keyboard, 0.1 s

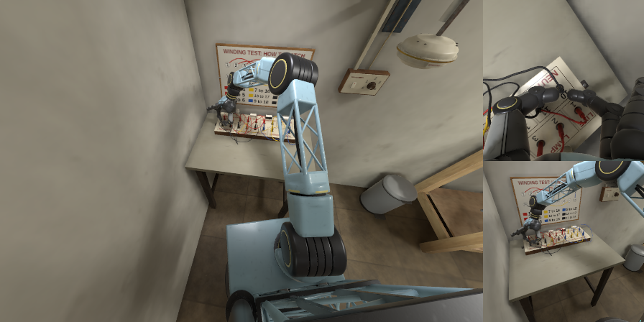R -130 715 844, -37 92 -11, -63 -16 76, 12, tips 0 -19 158, 30 125 157, 0 16 160, -30 125 157. Base. Camera 786, 0 81 59, 100 0 0

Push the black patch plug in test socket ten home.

> x9 middle 0 -2 0
